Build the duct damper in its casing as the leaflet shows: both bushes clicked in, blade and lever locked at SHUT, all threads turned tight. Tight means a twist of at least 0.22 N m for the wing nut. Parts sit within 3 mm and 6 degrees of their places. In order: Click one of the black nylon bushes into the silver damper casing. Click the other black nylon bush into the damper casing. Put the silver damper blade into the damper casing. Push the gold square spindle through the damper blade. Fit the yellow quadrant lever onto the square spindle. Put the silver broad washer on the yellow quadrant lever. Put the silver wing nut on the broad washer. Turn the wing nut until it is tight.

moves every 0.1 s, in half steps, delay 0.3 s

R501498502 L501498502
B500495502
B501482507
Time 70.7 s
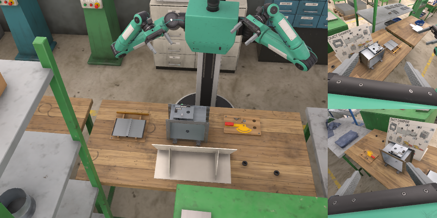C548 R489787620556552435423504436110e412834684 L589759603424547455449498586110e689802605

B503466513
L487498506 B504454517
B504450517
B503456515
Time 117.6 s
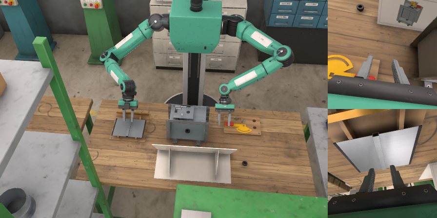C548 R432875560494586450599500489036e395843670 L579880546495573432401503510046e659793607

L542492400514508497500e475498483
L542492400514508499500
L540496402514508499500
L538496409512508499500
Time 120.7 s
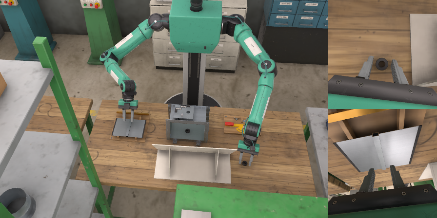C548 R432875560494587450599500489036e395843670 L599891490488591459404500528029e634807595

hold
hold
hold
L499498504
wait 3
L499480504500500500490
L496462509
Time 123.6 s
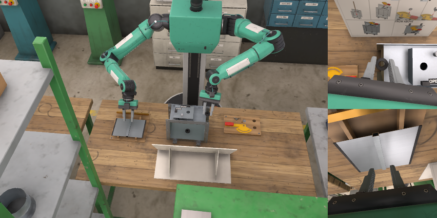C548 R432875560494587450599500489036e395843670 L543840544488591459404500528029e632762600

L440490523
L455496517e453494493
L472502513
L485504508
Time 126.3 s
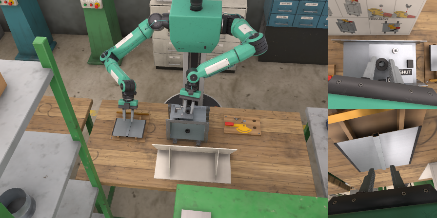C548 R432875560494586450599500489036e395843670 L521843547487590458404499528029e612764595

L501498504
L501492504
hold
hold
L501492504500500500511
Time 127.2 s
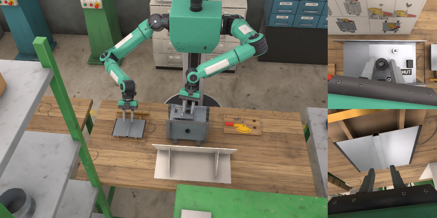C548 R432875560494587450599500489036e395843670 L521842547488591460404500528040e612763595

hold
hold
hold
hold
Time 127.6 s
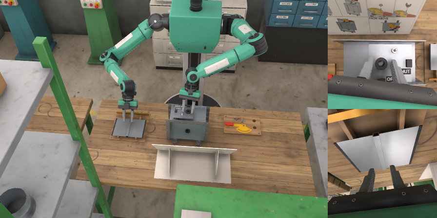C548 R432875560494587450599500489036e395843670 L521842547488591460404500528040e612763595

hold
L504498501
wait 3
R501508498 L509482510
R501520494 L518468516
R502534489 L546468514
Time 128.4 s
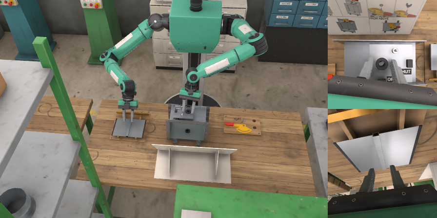C548 R432875560494587450599500489036e395843670 L521842547488591460404500528040e612763595

R501540485500498500500 L576482507500498500500e562486518
R501538487 L598498497500494500500
R503528493 L609512493500494500528
R502520500 L611524492500494500500
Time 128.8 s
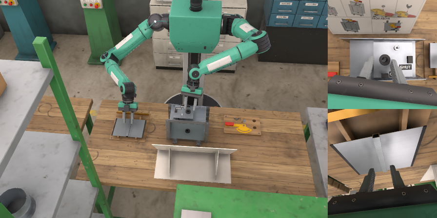C548 R432881558494587450599500489036e397845669 L527837549488591459404500527040e621759598

R502510501 L609532493500494500500e579520522
L606544495500494500500e573524524
R500500502500500500464 L601552501500494500500e569532523
L590566514500494500500e560536521
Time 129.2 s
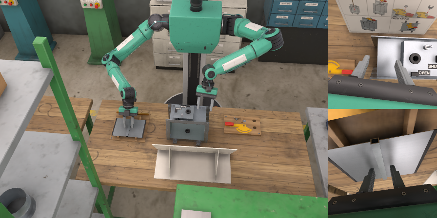C548 R432887557495587450599500489036e398847669 L550841548490591459403500523068e640762603

L579574529500494500500e556542520
L568578545500494498500e560564519
L562576555500494498500e561566523
L555572557500494500500e546552522
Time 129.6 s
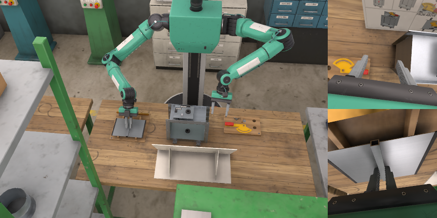C548 R432887557495587450599500489013e398847669 L570853549491590458402499519068e654769609

L545562551500494500500e540550521
L532552542500494500500e535556518
L521544530500494500500
L512532516500494500500
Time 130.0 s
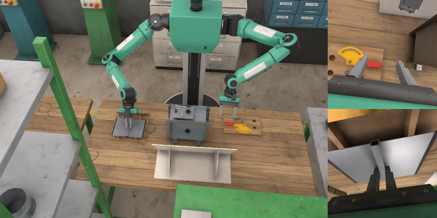C548 R432887557495587450599500489013e398847669 L582869560494590458401500515068e665781614

L506518507
L503506503
L501502504
hold
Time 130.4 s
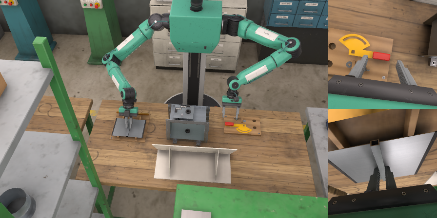C548 R432887557495587450599500489013e398847669 L587878565496590457401500511068e668788615

hold
L500498500
hold
L498498500
L498498499
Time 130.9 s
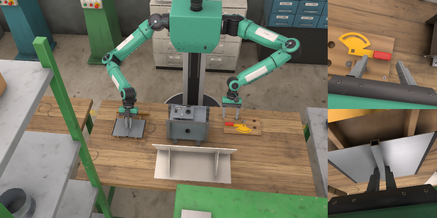C548 R432887557495587450599500489013e398847669 L587879565496590457401500510068e668788615

hold
hold
hold
R502492501
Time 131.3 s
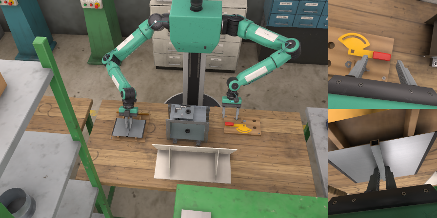C548 R432887557495587450599500489013e398847669 L586879564496590457401500510068e668788615

R502482501
R502468501
R505458505498502500500
R514452509497508497500e503500493
R523454511496516491500
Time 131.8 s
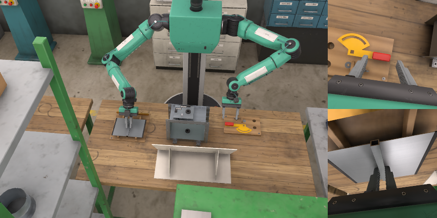C548 R432885557495587451599500489013e397846668 L586879564496590458401500510068e668788615

R532462513492524485500
R537470516491530481500
R541478519491532481500
R544480520491532481500
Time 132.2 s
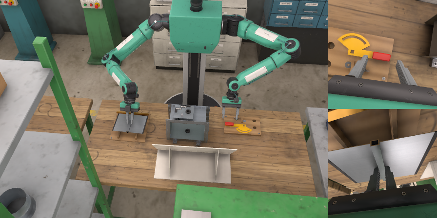C548 R436876558494586449597493478013e398846668 L586879564496590458401500510068e668788615

R544482520491532480500
R542482521491530480500e525534500
R542484521491530480500
R544482522491532480500
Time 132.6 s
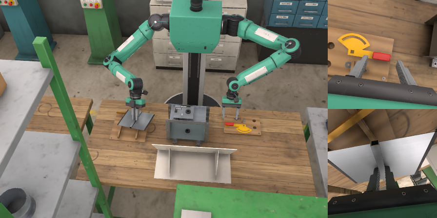C548 R445872562494583445587478457013e401851668 L586879564496590458401500510068e668788615

R542480523489532478500
R540480523489530478500
R539480524491528478500
R539478524491530478500
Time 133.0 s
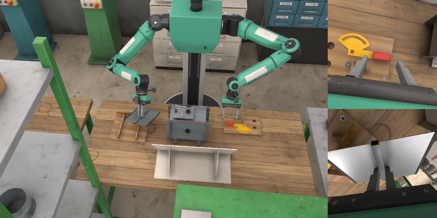C548 R454869566493580441570462440013e406858669 L586879564496590458401500510068e668788615

R537474526491530478500
R533470527491528478500
R531470528490528476500e519514493
R533470525490528476500e501496487
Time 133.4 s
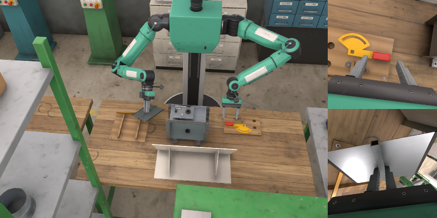C548 R462865571493577437548447430013e412865669 L586879564496590458401500510068e668788615

R535470525490528476500e492482483
R534472523490528476500e491480480
R540480521490528476500e494482477
R543486518490528474500e500486475
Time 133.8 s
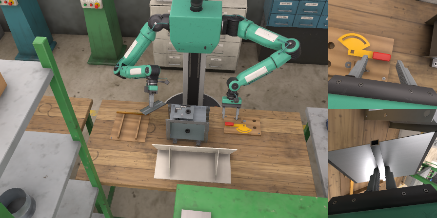C548 R469859576492574433522436427013e414865667 L586879564496590458401500510068e668788615

R547490516490526474500e506488474
R548494513490526474500e510490471
R547498509490526474500e502478465
R547502507490526474500e485450454
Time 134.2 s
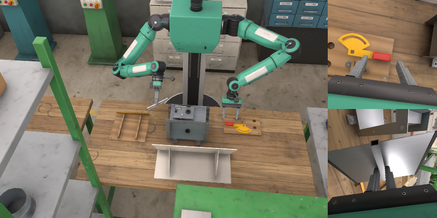C548 R478856580492571430494429430013e413862662 L586879564496590458401500510068e668788615

R547506505490526474500e474424442
R544508504491524471500e479412437
R544508504491524471500e488412433
R544508504489524472500e502412430
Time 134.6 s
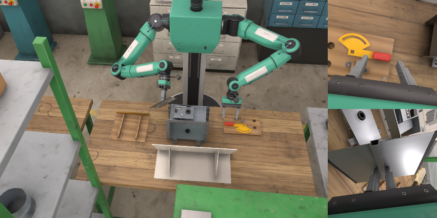C548 R488857581491567426467428439013e412852652 L586879564496590458401500510068e668788615

R546510503489524472500e514414429
R546510502491524469500e525420432
R543510500491524469500e534426436
R541512500489524472500e543434438
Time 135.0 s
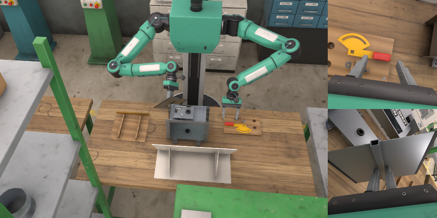C548 R498860581491563423443433452013e412834638 L586879564496590458401500510068e668788615

R543512500489524472500e550446443
R545512500489522470500e554458450
R545512498489522470500e559462453
R545514498491522469500e562466457
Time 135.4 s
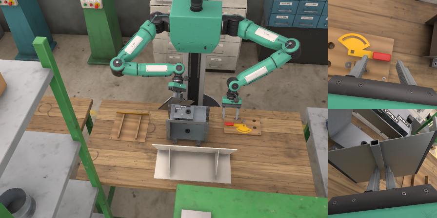C548 R507864581490560420422445469013e420821625 L587879564496590458401500510068e668788615

R544514496491522469500e561472461
R542514494488520468500e562476467
R537512493488520468500e555480473
R531510493488520468500e548478476
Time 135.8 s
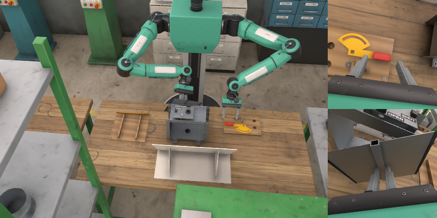C548 R517867579490556418408463486013e433814615 L587879564496590458401500510068e668788615

R524508490488520468500e542476480
R516504490489518470500e538478485
R508502492492516475500e526482490
R501500496494510483500e515486494
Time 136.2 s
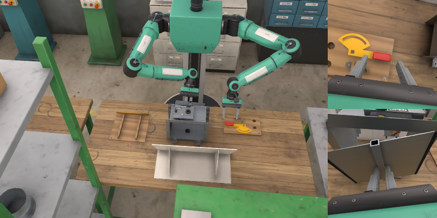C548 R524871577490552415401486503013e444809610 L587879564495590458401500510068e668788615

R498496499496506491500
hold
hold
hold
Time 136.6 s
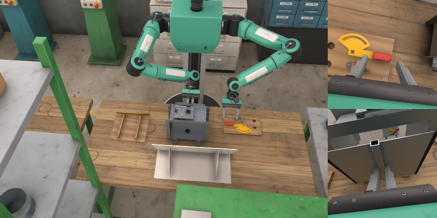C548 R525871575490549414401500512013e447806608 L587879564495590458401500510068e668788615

hold
hold
R497498503
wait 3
R498498492498492500500e501472498
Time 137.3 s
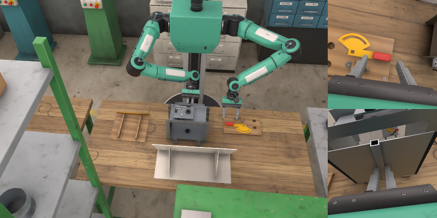C548 R525871575489549414401500512013e447806609 L587879564495590458401500510068e668788615

R496500482498486500500e497448497
R493500469500482498500e500428498 Le497498497
R490500459502482500500e504418499
R491496453e508442500
R491492455500498500500e502474501
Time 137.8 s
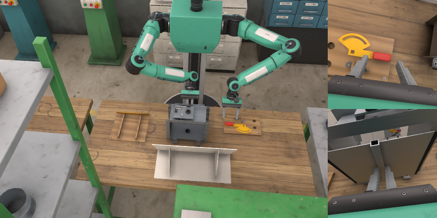C548 R525872573495549413400500505013e447797608 L587879564495590458401500510068e668788615

R494490456498504499500e502492500
R492490459498508499500
R494494466500512500500
R495494470500514500500
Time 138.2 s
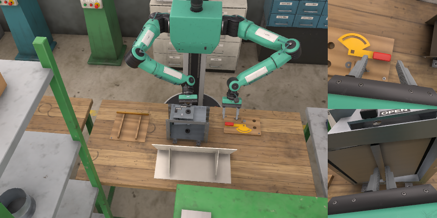C548 R523872562501550413400500499013e448789608 L587879564495590458401500510068e668788615

R496496476498514500500
R496496482498512499500
R498496490
hold
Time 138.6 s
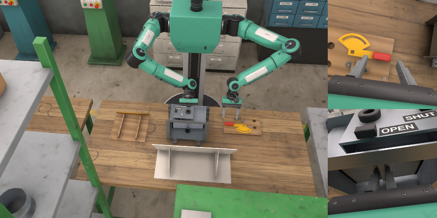C548 R522872554493550414400500508013e451790607 L587879564495590458401500510068e668788615

hold
hold
R499496504
hold
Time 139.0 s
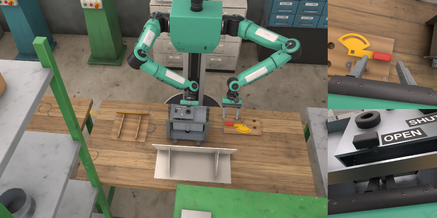C548 R522872552490550414401500512013e451791607 L587879564495590458401500510068e668788615

R497500505e504498499
R497502503500498500500
R499502502
R497500503500500502517
hold
R499498502
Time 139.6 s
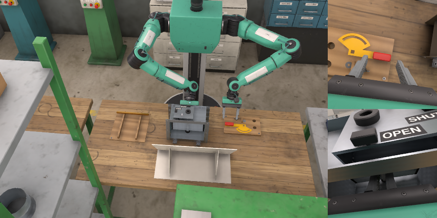C548 R522873552490550414401500511013e451791607 L587879564495590458401500510068e668788615

hold
hold
hold
R500498516
R500496533500502498500
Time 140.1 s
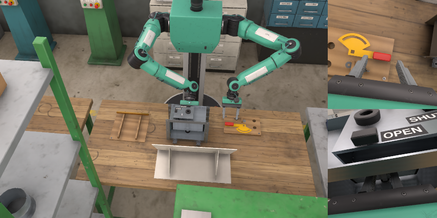C548 R522873552490550414401499511030e452790607 L587879564495590458401500510068e668788615

R496494552504506493500
R487494565509510487500e475500506
R465498568514514480500e456502515
R443502563517520477500e431502522
